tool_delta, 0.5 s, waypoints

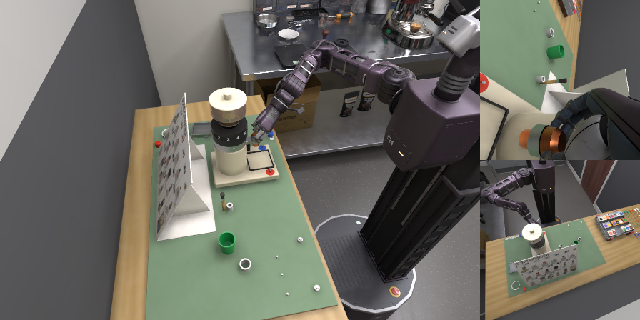R 45 691 769, -52 83 19, -34 0 -94, 26, tips 13 20 104, 20 58 106, 5 59 105, -9 36 47, -19 36 43. Base. Camera 1665, -2 73 69, 100 2 0

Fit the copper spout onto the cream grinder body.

R501500502500500500487t500499500i500501500m500501500r500500500l500500500 B500500500
